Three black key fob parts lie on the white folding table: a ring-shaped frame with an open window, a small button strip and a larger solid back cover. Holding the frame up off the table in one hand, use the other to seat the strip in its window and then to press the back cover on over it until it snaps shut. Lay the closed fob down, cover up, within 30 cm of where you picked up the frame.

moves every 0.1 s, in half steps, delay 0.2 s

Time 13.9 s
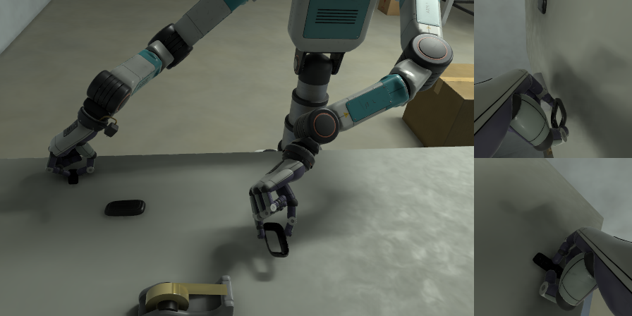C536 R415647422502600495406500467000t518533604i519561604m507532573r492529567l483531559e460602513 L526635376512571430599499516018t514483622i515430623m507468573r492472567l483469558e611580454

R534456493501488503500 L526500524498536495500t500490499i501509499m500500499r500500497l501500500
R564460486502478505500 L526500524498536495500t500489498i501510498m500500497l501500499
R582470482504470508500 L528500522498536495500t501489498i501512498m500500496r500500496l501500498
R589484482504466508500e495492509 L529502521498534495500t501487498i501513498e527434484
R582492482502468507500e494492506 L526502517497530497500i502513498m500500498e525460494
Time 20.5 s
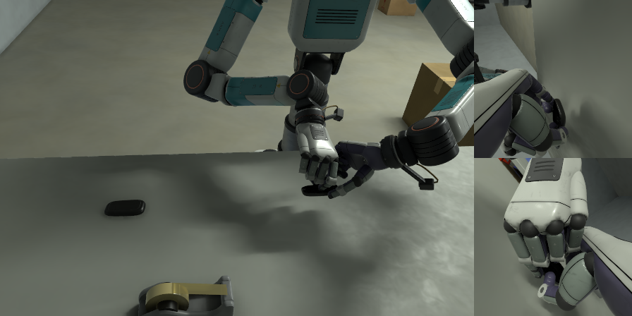C536 R550632403491593465522468408005t518529605i518566605m507532571r492529566l483531557e487618492 L556631404426559468521476405019t514483622i516431623m507467576r492471568l483469561e643578455

Rt500502500m499503507r499501503
Rr500501503l500501505
Rm500501503r500501503l500501503
R500500500
R495490502r500501502l500501502
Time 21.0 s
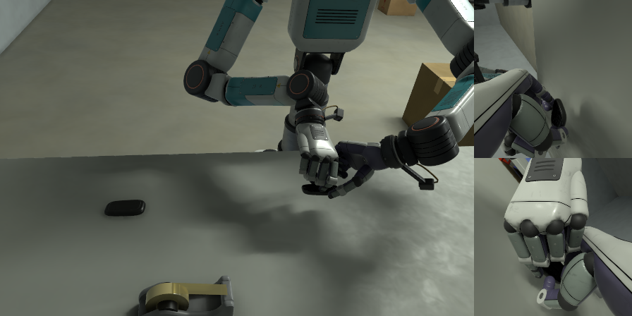C536 R550632403491593465522468408013t517525604i517570606m506536586r492530576l482531568e487618492 L557631404426559468521476405019t514483622i516431623m507467576r492471568l483469561e643578455

R486482504l500501502
R461480501
R437484497
R426486493l500500501
R426488493
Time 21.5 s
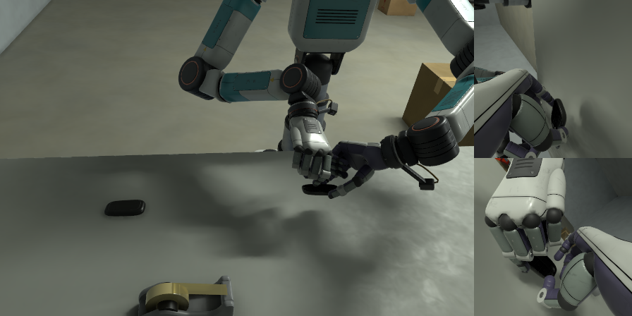C536 R542627402491593465522468408013t517525604i517570606m507536587r492531578l482533570e480614493 L557631403426559468521476405019t514483622i516431623m507467576r492471568l483469561e643578455

R442490495
R461496497
R480498497e481484500
Re491490495
hold
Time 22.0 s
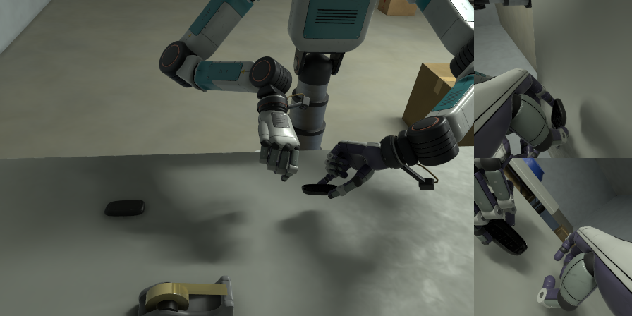C536 R529625401491593465522468408013t517525604i517570606m507536587r492531578l482532570e470608497 L557631404426559468521476405019t514483622i516431623m507467576r492471568l483469561e643578456

Lt502493499i500505500m500500501
hold
Rt501498503i499504505
Rt503489511i498514512
Rt501478516i498526513 Lt500494499i501506499
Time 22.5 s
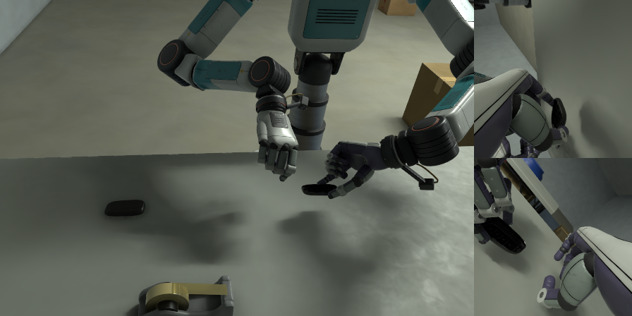C536 R529625401491593465522468408013t517525605i517570606m507536587r492531578l482532570e469607496 L557631404426559468521476405019t515483622i515430623m507467576r492471568l483469561e643578456

Rt498473513i500525508
Rt498477506i500518501
Rt498486501
hold
Rt499497500
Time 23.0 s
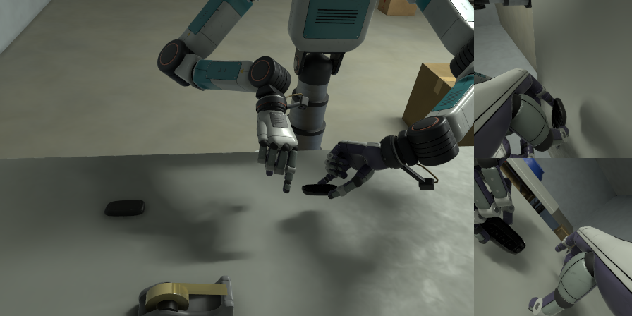C536 R529625401491593465522468408059t517494622i515602619m507536587r492531578l482532570e469607496 L556631404426559468521476405019t515483622i516430623m507467577r492471568l483469561e643578455

R497502501t498503500i500499500 L499500502
R481502500503500499500t499507500i500496501 L500494500504500499500
R461502497505502498500t499510500i500493502 L498484499511498498500
R432504494510502495500t500510500i500492502 L496472499518496498500
R413506495513502492500t500510500i500494502 L497464497522494497500t499494499
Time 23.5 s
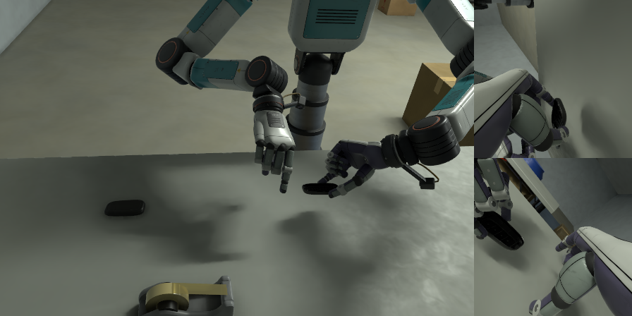C536 R526625401492594467522469407057t515496622i515600619m507536587r492531578l482532570e468606497 L557629404426561470521478405019t515483622i516430623m507467577r492471568l483469561e643577455

R398504494514502490500t500511500i500494501 L499464497522492497500
R393504492516500491500t500509500i500494501 L499468497522494497500e487476489
R391504492516502491500i500492501 L498476499518496498500e490478492
R389504491516502491500t500499500i500492501 L498484499511498499500
R391504492517502489500
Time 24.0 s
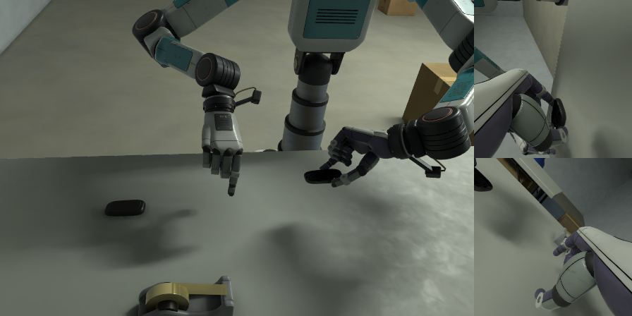C536 R500626399499598480519480404037t515511622i515589622m507536587r492531578l482532570e453591502 L556620403429568479526497403019t513483622i516430623m507467577r492471568l483469561e639573453

R391504490517502489500t500499500
R391504492516502491500t500501500 L500502500
R391502492516502491500t500502500
R391504492516504491500t500502500
R393506492516502491500
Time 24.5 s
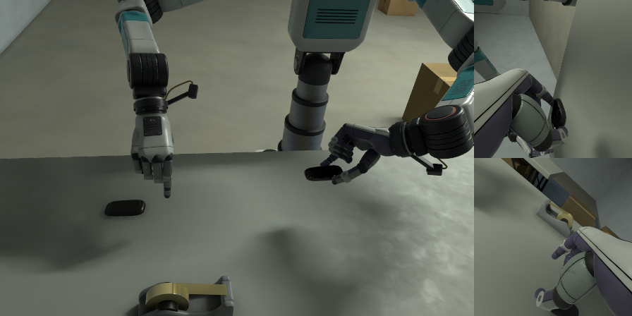C536 R470627397508600495515494401033t515511622i515582623m507536587r492531578l482532570e443571503 L556619403430568480527500404019t513483622i516430623m507467577r492471568l483469561e638572452

R407510493514502490500t500501500
R425514495511502493500
R456524498505500498500
R485528499503500499500
R497518501
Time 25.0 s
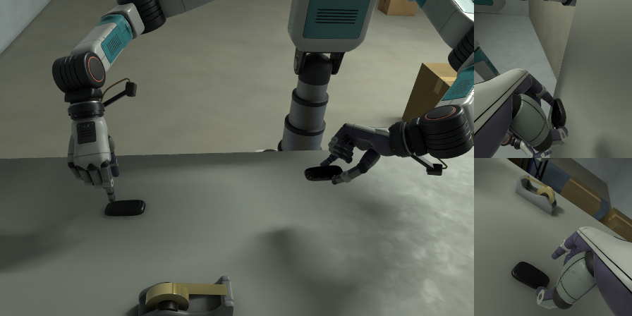C536 R445629396517598507513505401031t515513622i515582623m507536587r492531578l482532570e446573496 L556619403430568480527500404019t513483622i516430623m507467577r492471568l483469561e638572452

R499506502499500502500
hold
R500502500
R503506499
R509518499
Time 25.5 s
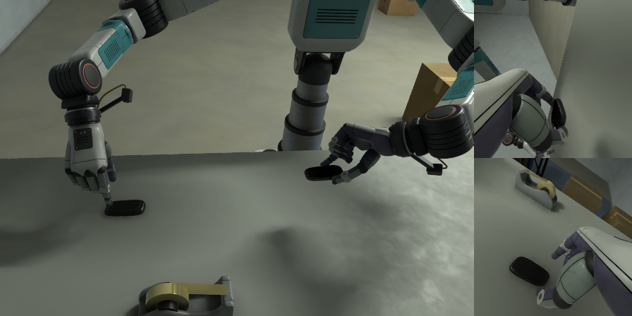C536 R444632396517598507514505401031t515513622i515582623m507536587r492531578l482532570e447576495 L556619403430568480527500404019t513483622i516430623m507467577r492471568l483469561e638572452

R515532499
R517544500500498500500
R515548499 Lt501494499
R509536499
R504524501
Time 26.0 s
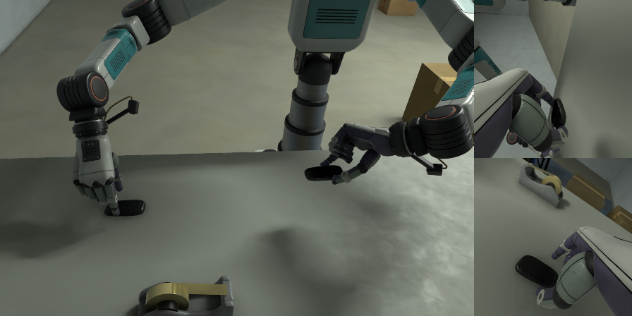C536 R448639395517598507515505401031t515513622i515582623m507536587r492531578l482532570e449579494 L556619403430568480527500404019t513483622i516430623m507467577r492471568l483469561e638572452

hold
R499508502
hold
Ri499500500
Rt500501500i499496500
Rt500504500i499493500 L500502500
R499510502t500504500
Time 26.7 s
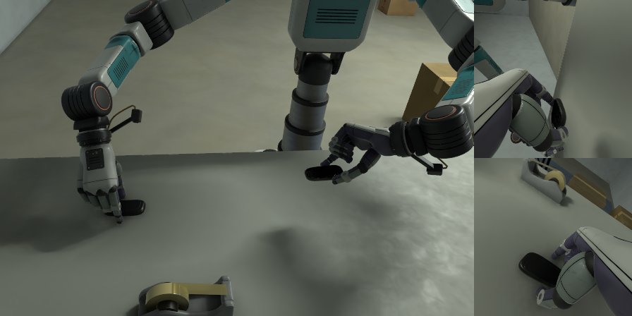C536 R448643395516598507515504401031t515513622i516582623m507536587r492531578l482532570e450582494 L556619403430568480527500404019t514483622i516430623m507467577r492471568l483469561e638572452

Rt500504500
Ri500494500
hold
Rt500501500
Rt500502500
hold
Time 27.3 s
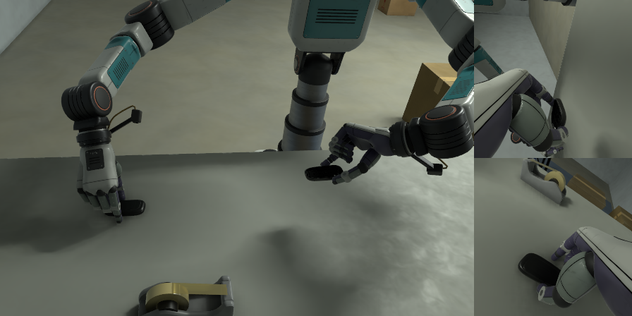C536 R448643395516598506514504401024t515518622i515579623m507536587r492531578l482532570e451582494 L556619403430568480527500404019t514483622i516430623m507467577r492471568l483469561e638572452

Rt500502500
Rt500504500i500499500
hold
Rt500504500
Rt500504500i500499500
Rt500504500i500499500
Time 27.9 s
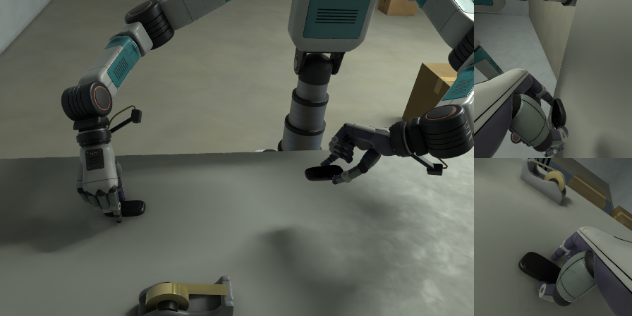C536 R448643395516598506514504401021t515521622i515579623m507536587r492531578l482532570e451582494 L556619403430568480527500404019t514483622i516430623m507467577r492471568l483469561e638572452

Rt500504500
Rt500505500
Ri500499500
Rt499505499
Rt499505499i500499500
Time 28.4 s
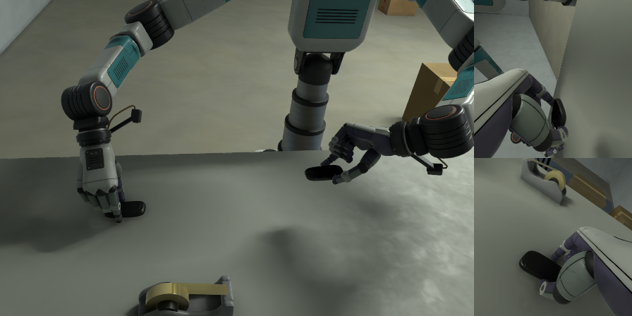C536 R448643395516598507514504401019t516524623i515580623m507536587r492531578l482532570e451582494 L556619403430568480527500404019t514483622i516430623m507467577r492471568l483469561e638572452

Rt499505499
Rt500500499i500498500
Rt500505499i500493500m500499498r500499497l501500499
Rt501506498i501491500m500498496r500499496l501499496
Ri500492500m500498496r500499496
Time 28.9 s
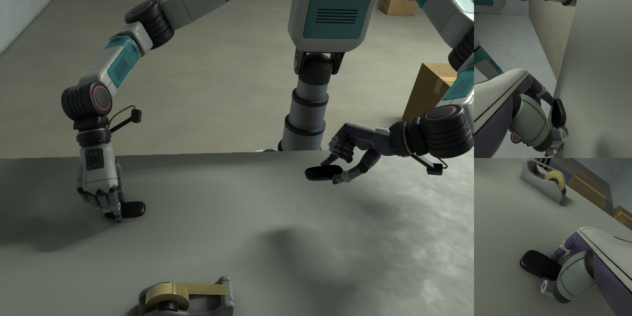C536 R448643395516598506514504401016t515527622i515580623m507536587r492531578l482532570e451582494 L556619403430568480527500404019t514483622i516430623m507467577r492471568l483469561e638572452

Rm500498496r500499496l501499496
Rm500498496r500499496l501500496
Rm500498496r500499496l501500496
Rm500499496r500499496l501500496
Rm500499496r500499496l501500496
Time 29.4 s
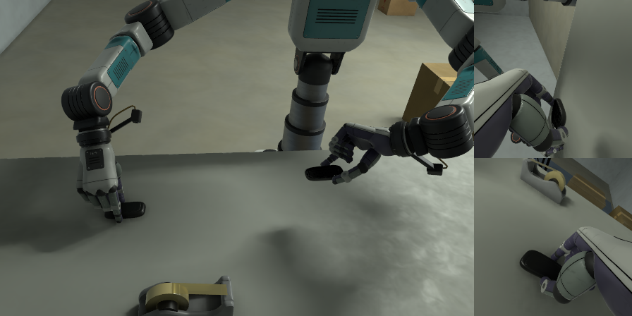C536 R448643395516598506514504401012t515528621i515579623m507533580r492530572l483531564e451582494 L556619403430568480527500404019t514483622i516430623m507467577r492471568l483469561e638572452

Rm500500497r500499496 Lt502494499i500506499
Rm500500497r500500496
hold
Rm500500497
hold
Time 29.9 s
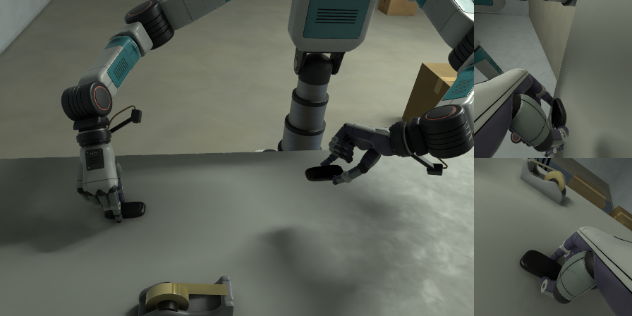C536 R448643395516598506514504401012t515528621i515579623m507532575r492529567l483531559e451582494 L556619403430568480527500404019t515483622i515431623m507467577r492471568l483469561e638572452

hold
Lt499494499
hold
hold
hold
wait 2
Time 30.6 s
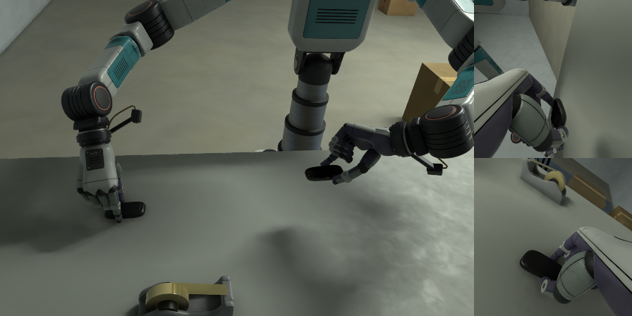C536 R448643395516598506514504401012t515528621i515579623m507532573r492529567l483531559e451582494 L556619403430568480527500404019t514483622i515431623m507467577r492471568l483469561e638572452

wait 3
R501502504
R501494504
R499486502
R500478500
R506466500
R519454500
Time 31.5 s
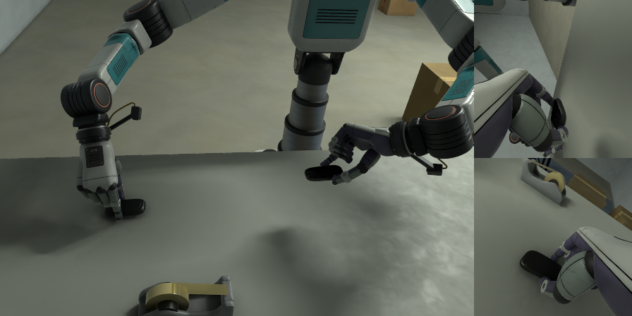C536 R448641395516598507514505401012t515528621i515578623m507532573r492529567l483531559e450581494 L556619403430568480527500404019t514483622i515431623m507467577r492471568l483469561e638572452

R549452500500498500500
R580456502
R597464502500496500500
R601468501
R601470501501496498500t499505499r500501498
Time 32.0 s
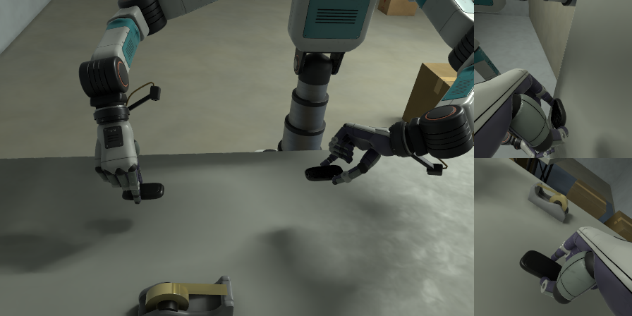C536 R461628395516598507516505401012t515528621i515578623m507532573r492529567l483531559e446575497 L556619403430568480527500404019t514483622i515431623m507467577r492471568l483469561e638572452

R603470502
R603470502498496499500
R604470500
R602470499500498500500
R601470501501496498500
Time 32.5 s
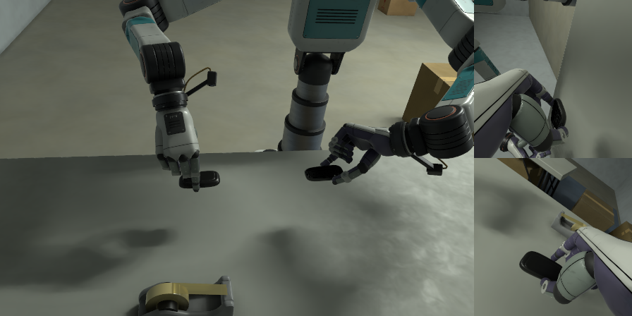C536 R490620396516598507519504402012t514527622i515578623m507532573r492529566l483531558e448576494 L556619403430568480527500404019t514483622i515431623m507467577r492471568l483469561e638572452

R601470501499496497500
R599474502498496499500
R585482504
R568492505t502506499r499500498
R545502505
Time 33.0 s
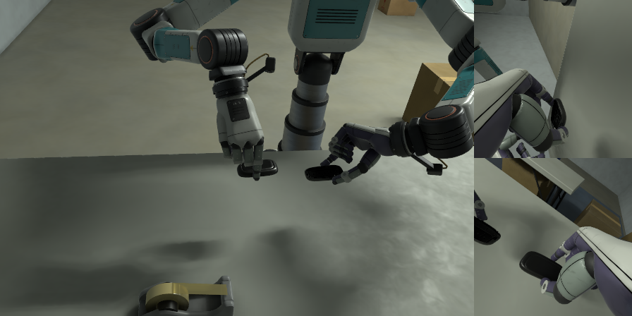C536 R517611396516598507522504402012t514527622i515578623m507532573r492529566l483531558e456584483 L556619403430568480527500404019t514483622i515431623m507467577r492471568l483469561e638572452

R528506505
R513504505
hold
hold
Lt499494499
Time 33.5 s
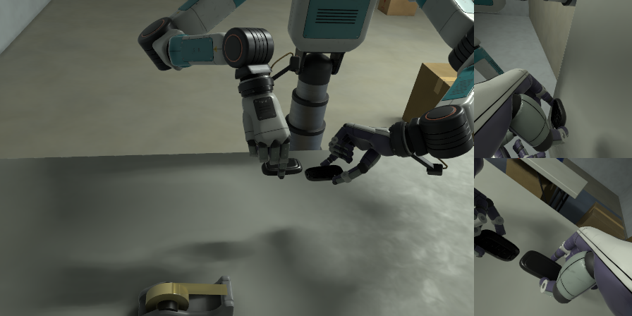C536 R527611397516598507522504402012t516527622i515578623m507532573r492529566l483531558e462588478 L556619403430568480527500404019t514483622i515431623m507467577r492471568l483469561e638572452

R502502501
R516504503
R534508505500502500500
R552510508500504500500
R564510510499504497500t499506499
R566508512499504497500
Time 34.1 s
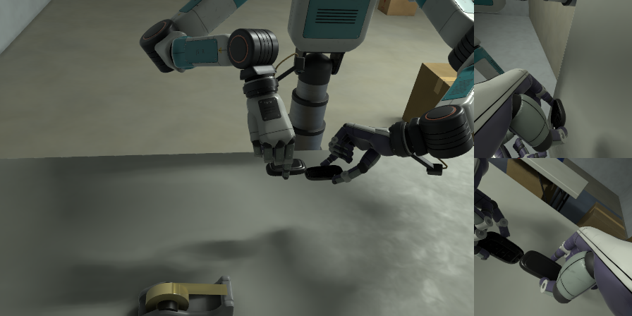C536 R532612398516598507521504402012t516527622i515578623m507532573r492529566l483531558e465591476 L556619403430568480527500404019t512483621i515431623m507467577r492471568l483469561e638572452

R563506513
R549506511t501505499i501495500
R533504507t501503499i501497500m500501502r499500500l500500503
R519504507m500501503r500500501l500500504
R509506505i500497500m500501504r500500502
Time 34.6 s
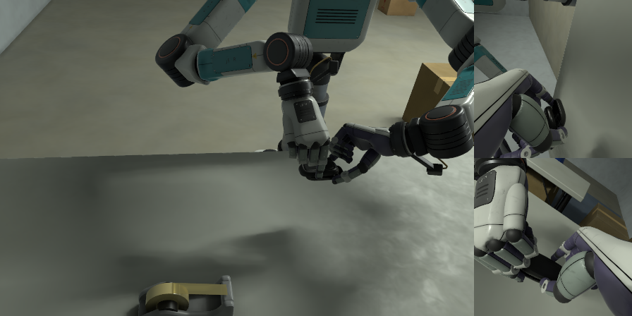C536 R546614400517598506519503402012t514527622i515578623m507532573r492529566l483531558e473596472 L556619403430568480527500404019t512483621i515431623m507467577r492471568l483469561e638572452

R503508503l501500503
R501508503
R501506503 Lt502494500
hold
Rt501504499i500495500
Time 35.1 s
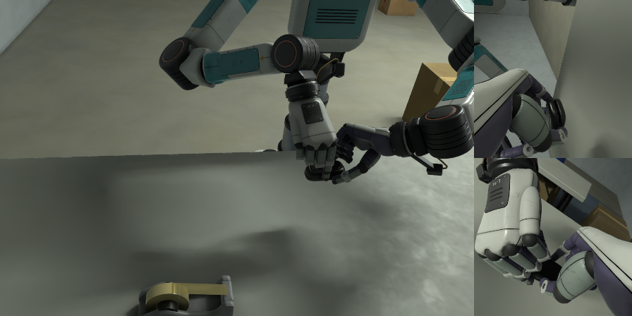C536 R549615401517598506519503402013t515527622i515578623m507533577r492529569l483531562e475597471 L556619403430568480527500404019t512483621i515431623m507467577r492471568l483469561e638572452

Rt501505499i500494500
Rt500504499i500495500m500500499l501500500
R499502502t500501500i500499500m500500499l501500500
Rt500499500i500501500m500500501r500500501l500500501
Ri500501500m500500501r500500501l500500501 Lt500494499
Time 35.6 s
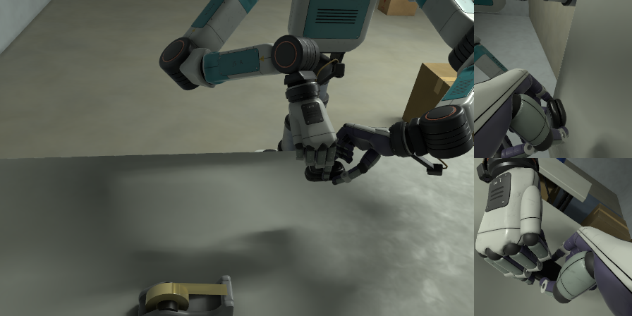C536 R549615402517598506519503402013t515527622i515578623m507533576r492529569l483531561e475597471 L556619403430568480527500404019t514483622i515431623m507467577r492471568l483469561e638572452

Rt500499500i500501500r500500499
Rt500498500i500501500r500500499
Rt500497500i500503500
Rt500496500m500501502r500500501l500500502
Rt500493500i500503500m500501503r500501503l500500504
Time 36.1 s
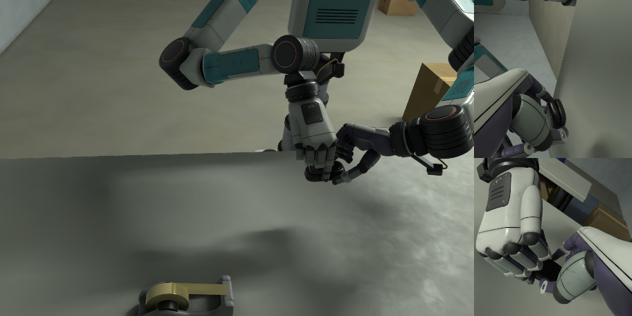C536 R549615402517598506519503402016t515526622i515580623m507533577r492529570l483531562e475597471 L556619403430568480527500404019t514483622i515431623m507467577r492471568l483469561e638572452

Rt500492500m500502505r499501506l500500505
R498502499m500501503r499501503l500500504
R490502499i500499500m499501503r500501503l500501502
R480500497500502500500m499501503r500501502l500501502
R467498493504506501500i500498500r500501502l500501502
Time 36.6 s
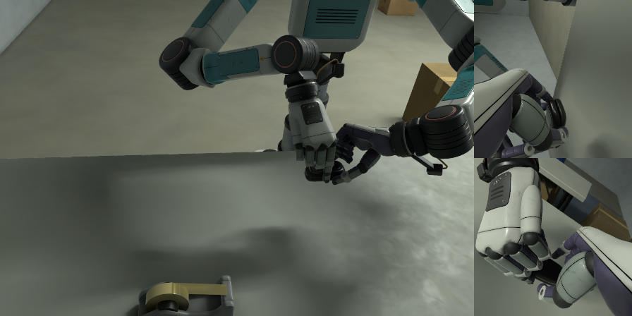C536 R549615402517598506519503402027t515517622i515583623m507535581r491530575l482531567e475597471 L556619403430568480527500404019t513483622i515431623m507467577r492471568l483469561e638572452

R461498491508510501500i500498500m500501503l500501503
R469502491515516499500i500498500
R480504495522524499500m500500502
R491504497526528498500
R491504497526528498500m500500501e515492475
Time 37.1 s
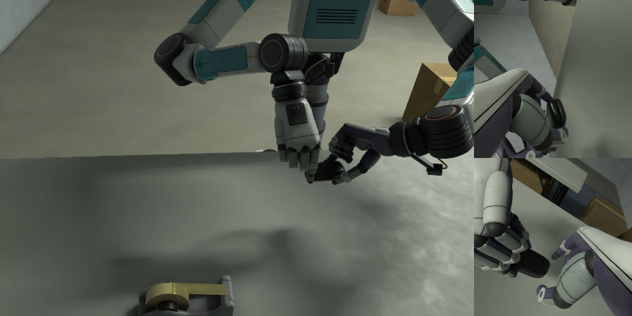C536 R541615400518598511511509401028t515516622i515581623m506536585r491532578l482532570e472595472 L556619403430568480527500404019t513483622i515431623m507467577r492471568l483469561e638572452

R490506499525526496500
R488506498523526493500
R490506499523528493500
R492506499523528493500
R492506499522526491500
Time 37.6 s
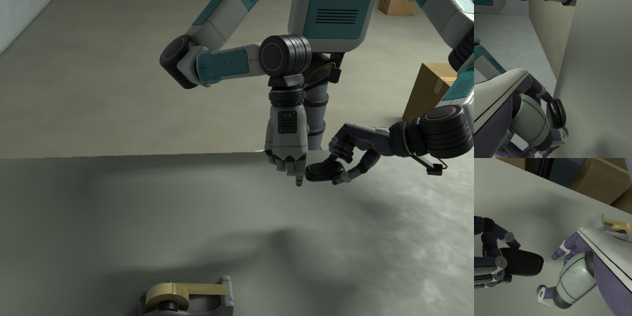C536 R538616400527592529487533407027t515516622i515580623m506536587r491532578l482532570e476594467 L556619403430568480527500404019t513483622i515431623m507467577r492471568l483469561e638572452

R492506499523526489500
R492506499521528488500e505496493
R492508499521528488500e491486495
R491508501520528486500e490488499
R493506502518526485500
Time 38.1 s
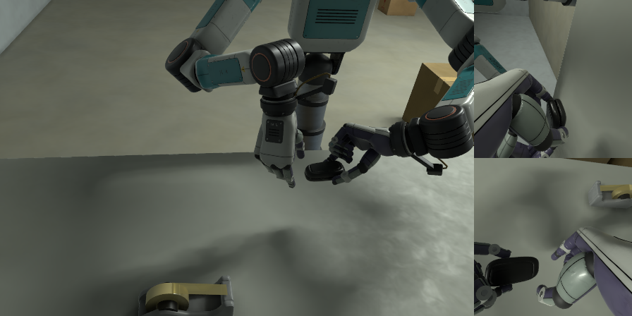C536 R537616400544581538468554422027t515516622i515580623m506536587r491532578l482532570e479595465 L556619403430568480527500404019t513483622i515431623m507467577r492471568l483469561e638572452

R493506502519526483500e496502505
R495508502519528483500e485494506
R495508502517528482500e484496509
R495508502515526480500
R496508505514526479500
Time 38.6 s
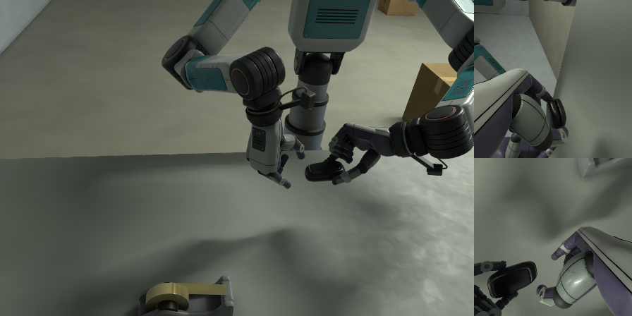C536 R536617400566565538460573444027t515516622i515580623m506536587r491532578l482532570e477594466 L556619403430568480527500404019t513483622i515431623m507467577r492471568l483469561e638572452

R496508505514528479500
R496508505514528479500
R499508504512528479500
R501508504510526478500
R502508507508526475500
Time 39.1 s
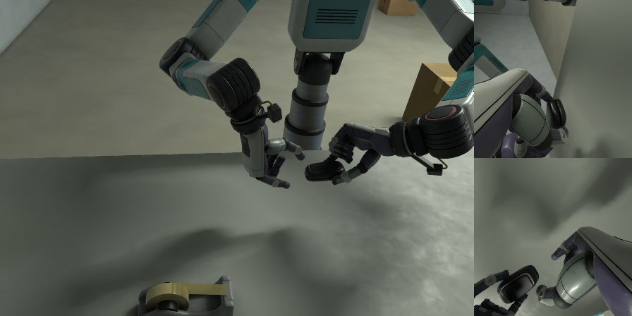C536 R535618400585546525464587466027t515516622i515580623m506536587r491532578l482532570e475597472 L556619403430568480527500404019t513483622i515431623m507467577r492471568l483469561e638572452

R502508507508528475500
R502508507506528477500
R502508507504526476500
R504508508504526476500
R506508508502528475500
